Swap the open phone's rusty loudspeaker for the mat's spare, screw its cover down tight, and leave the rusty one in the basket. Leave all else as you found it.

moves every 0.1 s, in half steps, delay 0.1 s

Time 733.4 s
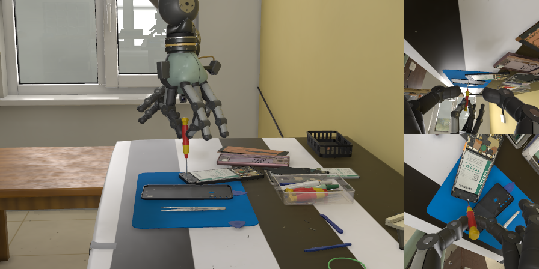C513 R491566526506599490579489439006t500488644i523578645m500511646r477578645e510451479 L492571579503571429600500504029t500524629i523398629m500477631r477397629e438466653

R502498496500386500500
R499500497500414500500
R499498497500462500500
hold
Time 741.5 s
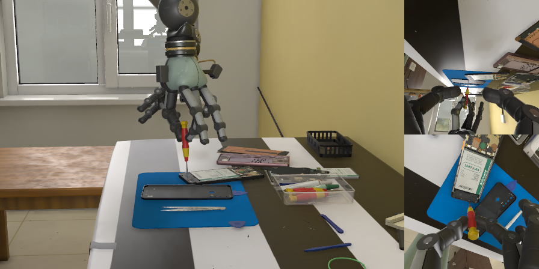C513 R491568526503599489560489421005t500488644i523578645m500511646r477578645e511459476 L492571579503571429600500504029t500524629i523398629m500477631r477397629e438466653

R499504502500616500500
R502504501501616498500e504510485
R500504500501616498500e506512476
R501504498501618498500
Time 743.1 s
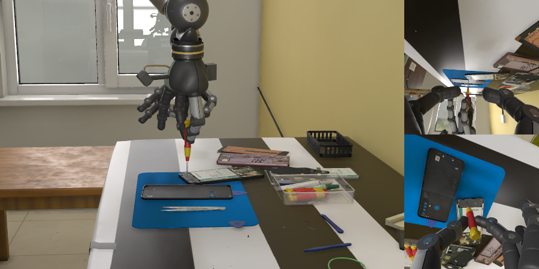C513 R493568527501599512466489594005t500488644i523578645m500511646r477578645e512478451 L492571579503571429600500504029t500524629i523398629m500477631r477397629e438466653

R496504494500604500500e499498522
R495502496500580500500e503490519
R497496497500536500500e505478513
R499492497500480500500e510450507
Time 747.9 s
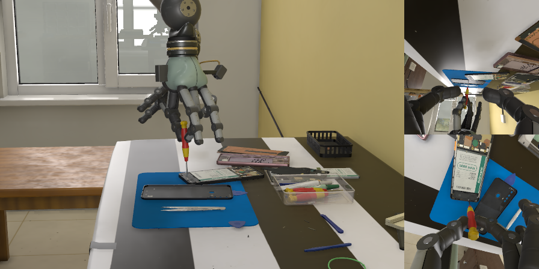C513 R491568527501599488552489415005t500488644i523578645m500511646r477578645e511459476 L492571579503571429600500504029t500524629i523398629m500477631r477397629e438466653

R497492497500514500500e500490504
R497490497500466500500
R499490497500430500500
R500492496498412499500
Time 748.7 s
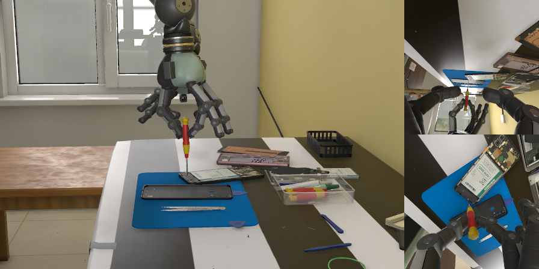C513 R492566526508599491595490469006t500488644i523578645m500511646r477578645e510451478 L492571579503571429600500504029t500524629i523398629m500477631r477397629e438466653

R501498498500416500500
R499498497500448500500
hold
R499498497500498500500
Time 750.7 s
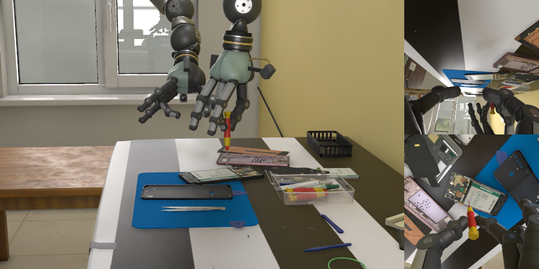C513 R513566541488599499428491431006t500488644i523578645m500511646r477578645e511463476 L492571579503571429600500504029t500524629i523398629m500477631r477397629e438466653

R509502504501566498500e502498494
Re501496503
hold
R499498497500500500500
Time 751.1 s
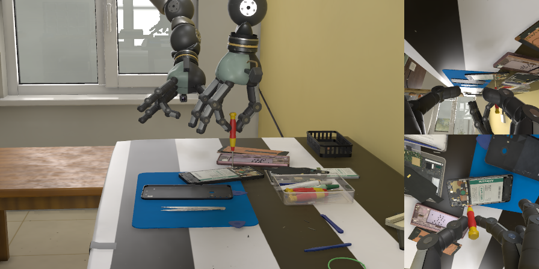C513 R515566542490599504407492464006t500488644i523578645m500511646r477578645e511465473 L492571579503571429600500504029t500524629i523398629m500477631r477397629e438466653

hold
R497500492
R497500488
R496502490
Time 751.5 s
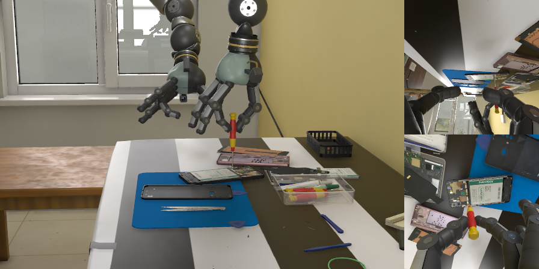C513 R515567541489599503407491464006t500488644i523578645m500511646r477578645e512465472 L492571579503571429600500504029t500524629i523398629m500477631r477397629e438466653

hold
R496502498
R496500498
hold
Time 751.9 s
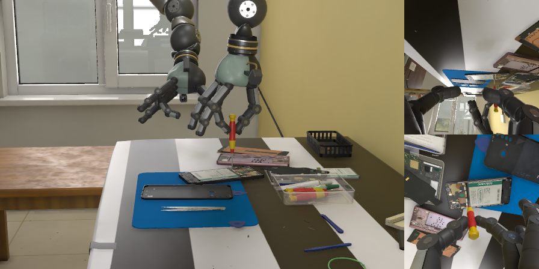C513 R515567541489599503407491464006t500488644i523578645m500511646r477578645e512465472 L492571579503571429600500504029t500524629i523398629m500477631r477397629e438466653

hold
hold
hold
R499496497
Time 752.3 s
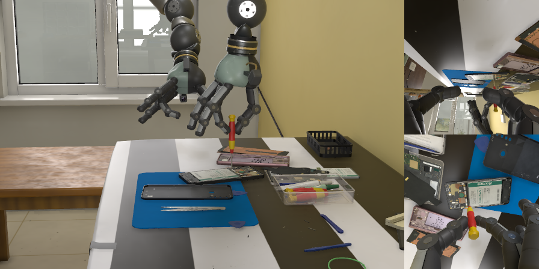C513 R515567541489599503407491464006t500488644i523578645m500511646r477578645e512465471 L492571579503571429600500504029t500524629i523398629m500477631r477397629e438466653

R499494497
R498490499
R496488498
hold
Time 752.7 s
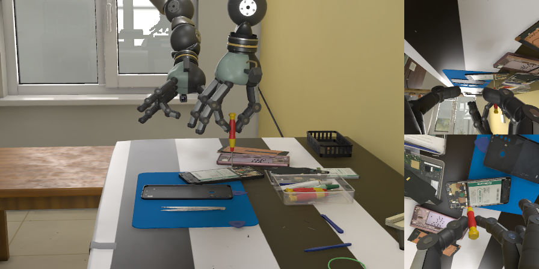C513 R515566541490599504407492464006t500488644i523578645m500511646r477578645e512465471 L492571579503571429600500504029t500524629i523398629m500477631r477397629e438466653

R499496497
hold
hold
hold
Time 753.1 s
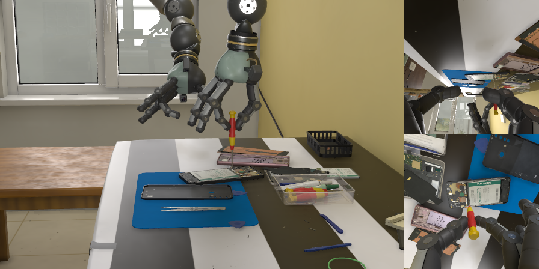C513 R515565541489599504407491464006t500488644i523578645m500511646r477578645e512464471 L492571579503571429600500504029t500524629i523398629m500477631r477397629e438466653

R487498495500456500500
R478496491500410500500
R470494489500392500500
R464496487500392500500
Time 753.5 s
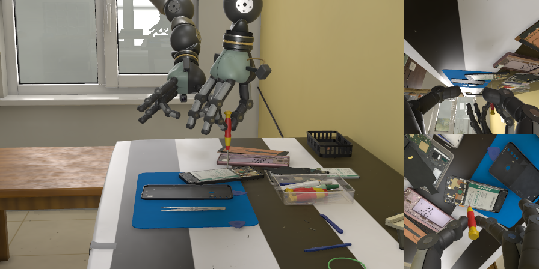C513 R512565539489599499431492428006t500488644i523578645m500511646r477578645e512461474 L492571579503571429600500504029t500524629i523398629m500477631r477397629e438466653

R460498483498392499500
R458498482498392499500
R454498480499390502500
R452500480499390502500e493480517
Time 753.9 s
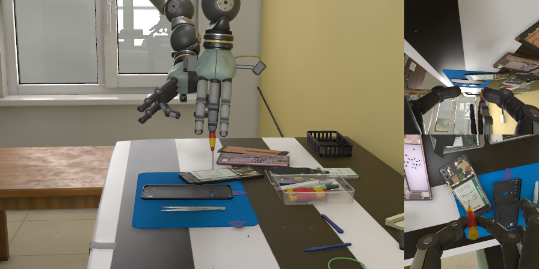C513 R502565536495599491516492402006t500488644i523578645m500511646r477578645e509451481 L492571579503571429600500504029t500524629i523398629m500477631r477397629e438466653

R453502478499392502500e497500507
R454502480499392502500e497502507
R458502482500392500500e498508504
R463502484500392500500e502522494
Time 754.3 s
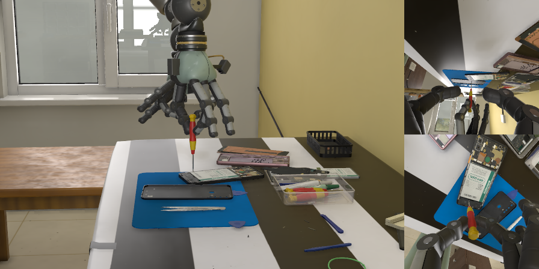C513 R494566532502599489577491437006t500488644i523578645m500511646r477578645e509451482 L492571578503571429600500504029t500524629i523398629m500477631r477397629e438466653

R467504486499392502500e502514494
R477502488499400502500 Le507498499
R486500492500438500500
R495500496500478500500
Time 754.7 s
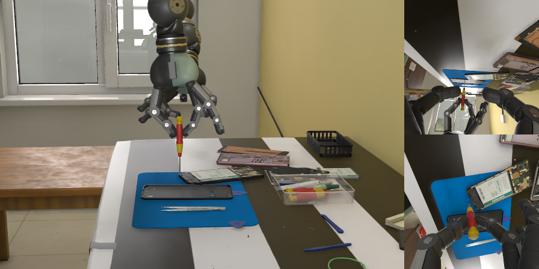C513 R488566530509599494599492506006t500488644i523578645m500511646r477578645e509452481 L492571579503571429600500504029t500524629i523398629m500477631r477397629e438466653

hold
hold
hold
R498502499
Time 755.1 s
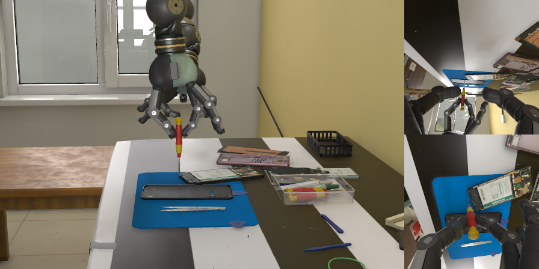C513 R488566529509599494599492510006t500488644i523578645m500511646r477578645e509451481 L492571579503571429600500504029t500524629i523398629m500477631r477397629e438466653

R498506499
hold
hold
hold
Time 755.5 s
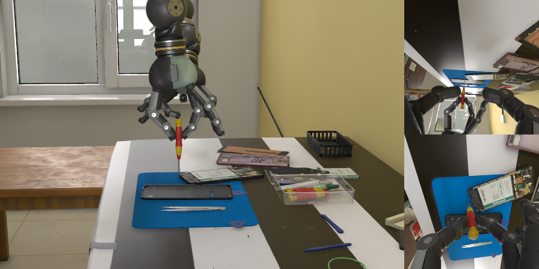C513 R488567530509599494599492510006t500488644i523578645m500511646r477578645e509451482 L492571579503571429600500504029t500524629i523398629m500477631r477397629e438466653

hold
R501498498
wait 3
R500498500
R502498501501498498500
hold
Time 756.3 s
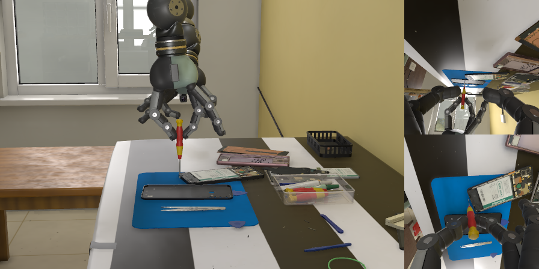C513 R488567530509599494599492510006t500488644i523578645m500511646r477578645e509451482 L492571579503571429600500504029t500524629i523398629m500477631r477397629e438466653

R501498498
hold
hold
hold
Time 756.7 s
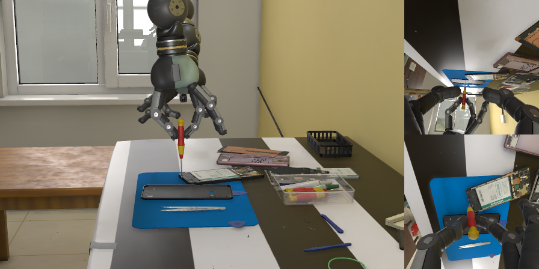C513 R489567530509599494599491511006t500488644i523578645m500511646r477578645e509451482 L492571579503571429600500504029t500524629i523398629m500477631r477397629e438466653

R498494499
R498490499
R501490498500498500500
R503494499500494500500
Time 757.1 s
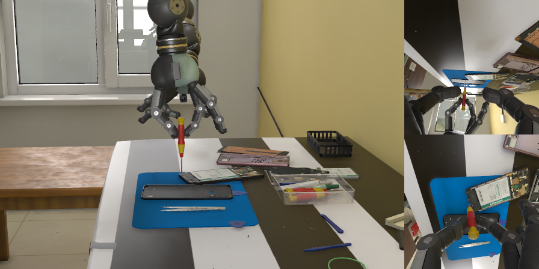C513 R489566530510599494599491511006t500488644i523578645m500511646r477578645e509450482 L492571579503571429600500504029t500524629i523398629m500477631r477397629e438466653

R504496500500490500500
R504496500500492500500
R503496499500496500500
hold
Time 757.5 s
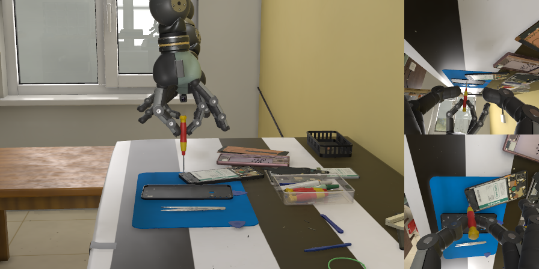C513 R490566530510599495598491516006t500488644i523578645m500511646r477578645e509449481 L492571579503571429600500504029t500524629i523398629m500477631r477397629e438466653

hold
R498502499
R498506499
hold
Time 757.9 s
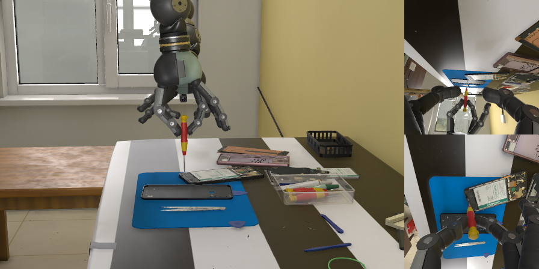C513 R490566530510599495598491517006t500488644i523578645m500511646r477578645e509449481 L492571579503571429600500504029t500524629i523398629m500477631r477397629e438466653

R496500498
hold
hold
hold
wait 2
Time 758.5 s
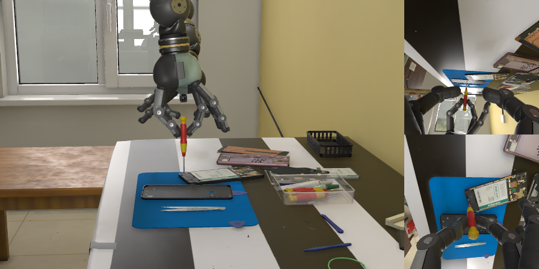C513 R490566530510599495598491517006t500488644i523578645m500511646r477578645e509450482 L492571579503571429600500504029t500524629i523398629m500477631r477397629e438466653

hold
R499500497
R499502497
hold
R498502499
R498504499
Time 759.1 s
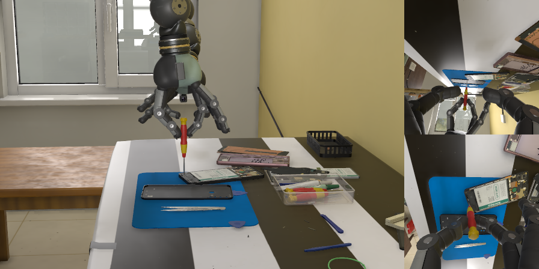C513 R490567530510599495598491517006t500488644i523578645m500511646r477578645e509450482 L492571579503571429600500504029t500524629i523398629m500477631r477397629e438466653

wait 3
R497498497
R497496497
R499492497
R498488499
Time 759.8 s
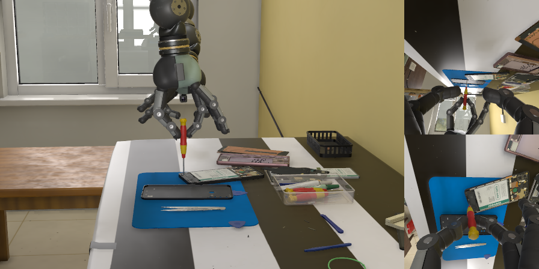C513 R490567530510599495598491517006t500488644i523578645m500511646r477578645e509450482 L492571579503571429600500504029t500524629i523398629m500477631r477397629e438466653

R498490499
hold
hold
hold
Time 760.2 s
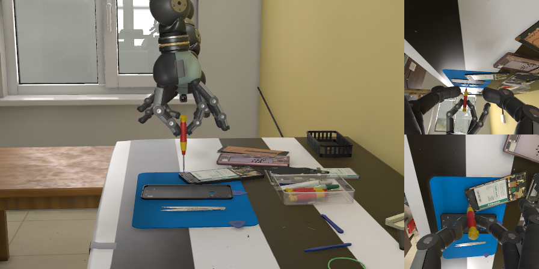C513 R490566530510599495598491517006t500488644i523578645m500511646r477578645e509449481 L492571579503571429600500504029t500524629i523398629m500477631r477397629e438466653

R499504497
R499510497
R498510499
R498508499
hold
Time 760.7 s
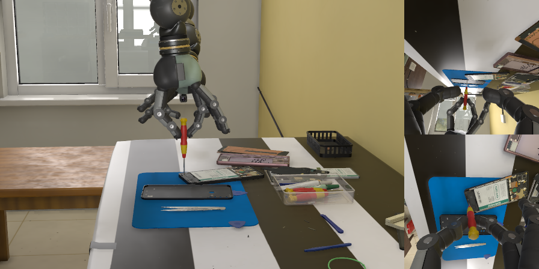C513 R490567531510599495598491517006t500488644i523578645m500511646r477578645e509450482 L492571579503571429600500504029t500524629i523398629m500477631r477397629e438466653

R497504497
hold
hold
R497504497502546501500
R496504498502596501500
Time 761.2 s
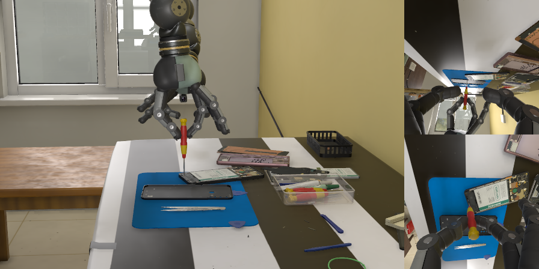C513 R490567531510599495598491517005t500488644i523578645m500511646r477578645e509450482 L492571579503571429600500504029t500524629i523398629m500477631r477397629e438466653

R496504498500616500500
R497504501500616500500
R497504501501616498500
R498504499501616498500
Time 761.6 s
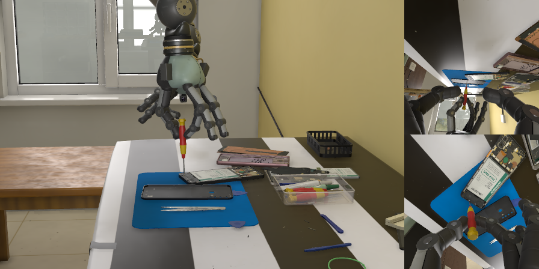C513 R490567531503599490582492443005t500488644i523578645m500511646r477578645e510458480 L492571579503571429600500504029t500524629i523398629m500477631r477397629e438466653

R499504497501616498500e505520483
R499504497502616501500
R499504497502616501500e507510473
R501504498501616498500e506510476
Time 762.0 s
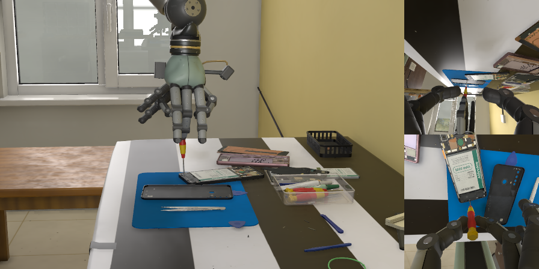C513 R490567531495599491510492401005t500488644i523578645m500511645r477578645e511463475 L492571579503571429600500504029t500524629i523398629m500477631r477397629e438466653

R501504498501616498500
R499504497502618501500e507530459
R500504496500618500500e505514467
R500504496501614498500
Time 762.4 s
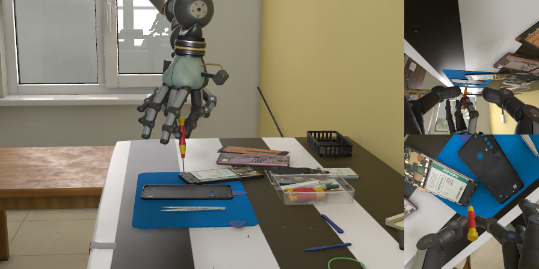C513 R490567532490599499431492428005t500488644i523578645m500511645r477578645e513467467 L492571579503571429600500504029t500524629i523398629m500477631r477397629e438466653

R498504495501616498500
R498504495502616501500
R498504495502616501500e498530475
R498504495500616500500
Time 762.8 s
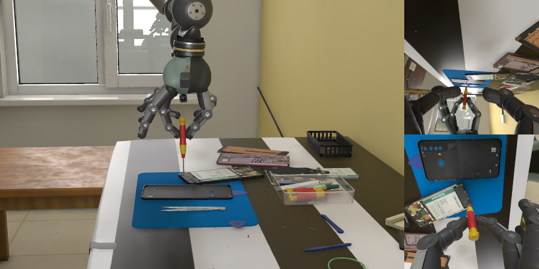C513 R491567532493599508402492516005t500488644i523578645m500511646r477578645e513473458 L492571579503571429600500504029t500524629i523398629m500477631r477397629e438466653

R497504497501614498500e498514495
R497504497501610498500e498506504
R497504497500610500500
R497504497502612501500e497502516
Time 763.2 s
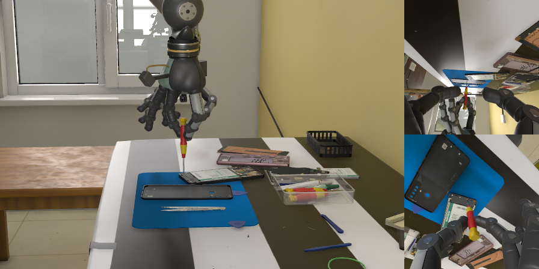C513 R491567531501599510438492578005t500488644i523578645m500511646r477578645e513475458 L492571579503571429600500504029t500524629i523398629m500477631r477397629e438466653

R497504497501610498500e500488526
R497504497501608498500e499482532
R497500497500578500500e501482524
R499494497e503476514
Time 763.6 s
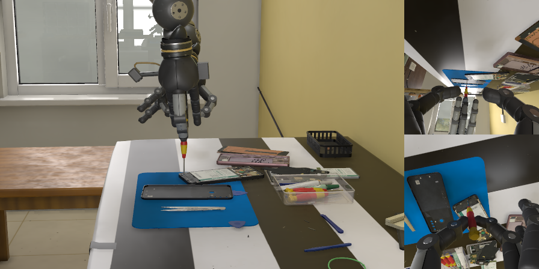C513 R491567531508599507514492599005t500488644i523578645m500511646r477578645e512473463 L492571578503571429600500504029t500524629i523398629m500477631r477397629e438466653

R499492497500474500500e507458505
R499492497500422500500e508456492
R499492497500392500500e506462485
R501496498499384502500
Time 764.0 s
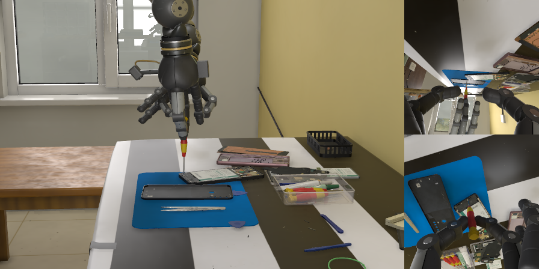C513 R491566531507599508501492600006t500488644i523578645m500511646r477578645e513466464 L492571579503571429600500504029t500524629i523398629m500477631r477397629e438466653

R500498500499388502500e504486486
R499498502499390502500
R498498499499388502500
R498498499499386502500e498466519 Le503502499
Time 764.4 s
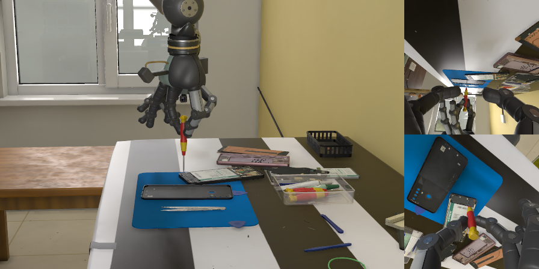C513 R491566531498600510426492567006t500488644i523578645m500511646r477578645e514461462 L492571579503571429600500504029t500524629i523398629m500477631r477397629e438466653

R498498499500386500500
R499498502500384500500
R498498499499386502500e487464545
R496498498499386502500 Le504500500
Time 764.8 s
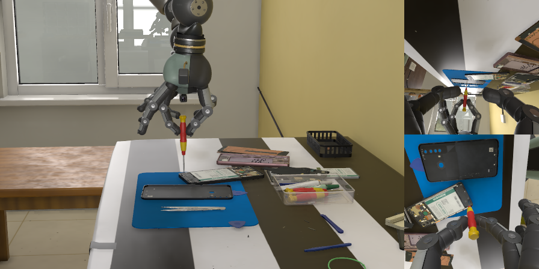C513 R490566532490599504403492477006t500488644i523578645m500511646r477578645e512452470 L492571579503571429600500504029t500524629i523398629m500477631r477397629e438466653

R496498498500386500500
R496498498500386500500e489488537
R497500497500386500500e495510522
R497500497500384500500e493518521
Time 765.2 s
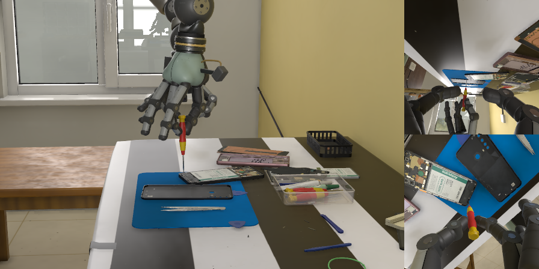C513 R490566532491599495454492412006t500488644i523578645m500511646r477578645e510448478 L492571579503571429600500504029t500524629i523398629m500477631r477397629e439465653

R497498497500384500500e496520515
R496496498500384500500e496512515
R497498497498386499500e496510515
R497500497498384499500e494512515
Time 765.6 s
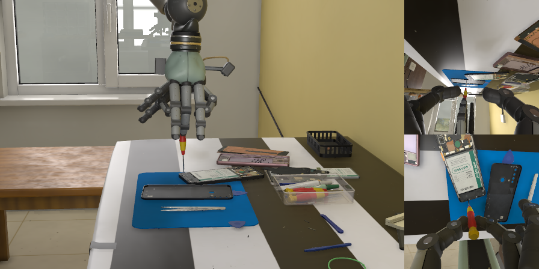C513 R490565531497600491527492404006t500488644i523578645m500511646r477578645e509450480 L492571579503571429600500504029t500524629i523398629m500477631r477397629e438465653

R497498497499386502500e498512504
R500498496499386502500e501510498
R500500496500384500500
R500500496500386500500
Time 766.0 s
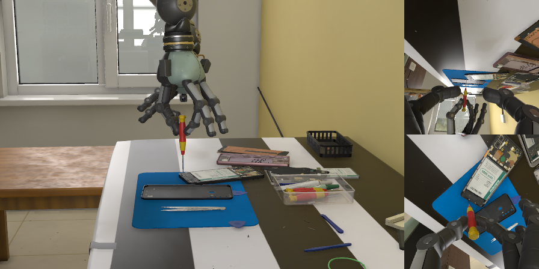C513 R490566531505599491591492458006t500488644i523578645m500511646r477578645e509452481 L492571579503571429600500504029t500524629i523398629m500477631r477397629e438466653

R499498497500416500500
R498498499500462500500
hold
hold
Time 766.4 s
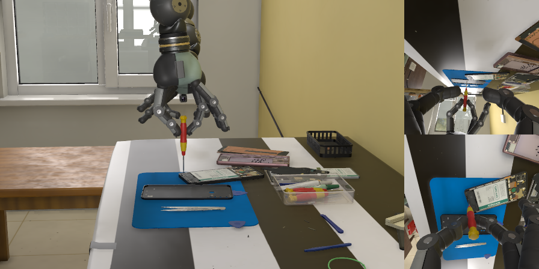C513 R490566531510599496598491517006t500488644i523578645m500511646r477578645e508447482 L492571579503571429600500504029t500524629i523398629m500477631r477397629e438466653

hold
R498502495
R498508495500500500500
R500510496
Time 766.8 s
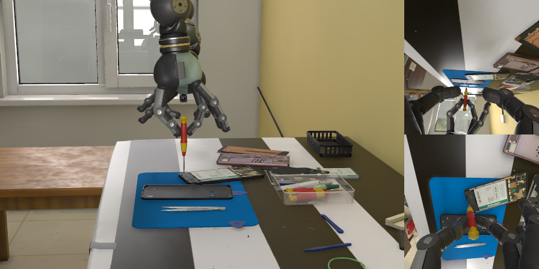C513 R490566530509599496598491517006t500488644i523578645m500511646r477578645e508448482 L492571579503571429600500504029t500524629i523398629m500477631r477397629e438466653

R499508497
R499504497
hold
hold
R496504498500548500500
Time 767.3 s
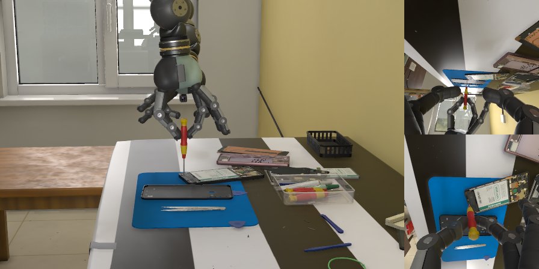C513 R490567530509599496598491517005t500488644i523578645m500511646r477578645e508449482 L492571579503571429600500504029t500524629i523398629m500477631r477397629e438466653

R496504500500596500500
R496502500501616498500
R496504498501616498500
R496504498502616501500
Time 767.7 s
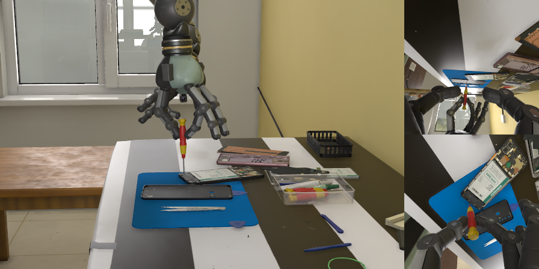C513 R490567531505599491588491453005t500488644i523578645m500511646r477578645e509454481 L492571579503571429600500504029t500524629i523398629m500477631r477397629e438466653

R497502501502618501500
R498504499501618498500e505534483
R498504499501618498500e504520485
R500502500500618500500
